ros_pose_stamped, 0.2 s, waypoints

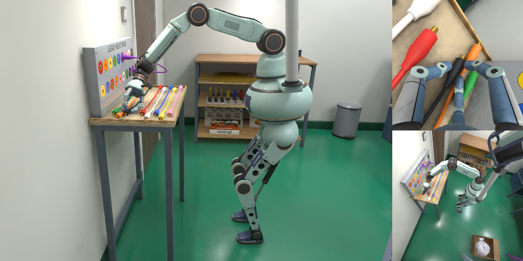R 633 244 841, 19 71 -68, 92 11 37, 26, tips 0 -20 147, 19 11 147, -16 13 146. Base. Camera 273 1530 1245, 4 -93 -36, -100 -4 1
pose: {position: {x: 0.6331, y: 0.2442, z: 0.8412}, orientation: {x: -0.555, y: -0.728, z: -0.372, w: 0.154}}
gripper: {position: 0.0262}
thumb: {thumb_x: 0.0000, thumb_y: -0.0203, thumb_z: 0.1468}
index: {index_x: 0.0193, index_y: 0.0111, index_z: 0.1472}
middle: {middle_x: -0.0160, middle_y: 0.0131, middle_z: 0.1461}
base: {forward: 0.0000, left: 0.0000, turn_left: 0.000}

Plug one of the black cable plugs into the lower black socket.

pose: {position: {x: 0.6318, y: 0.2468, z: 0.8342}, orientation: {x: -0.555, y: -0.728, z: -0.371, w: 0.158}}
gripper: {position: 0.0066}
thumb: {thumb_x: 0.0000, thumb_y: -0.0170, thumb_z: 0.1463}
index: {index_x: 0.0143, index_y: 0.0081, index_z: 0.1472}
middle: {middle_x: -0.0133, middle_y: 0.0079, middle_z: 0.1466}
